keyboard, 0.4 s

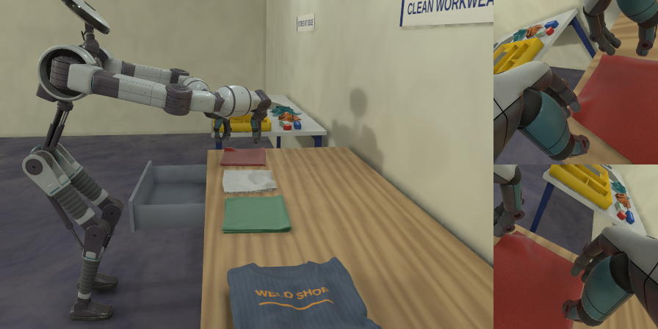R 47 517 2192, -1 100 4, 4 -4 100, 42, tips 22 27 153, 30 90 154, 5 89 154. L -132 515 2198, 1 100 4, -56 4 -83, 42, tips 22 -27 153, 30 -90 154, 6 -89 154. Base. Camera 1417, 0 29 96, 100 0 0

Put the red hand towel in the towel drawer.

R> w1 L> x1 B 18 -28 0.0
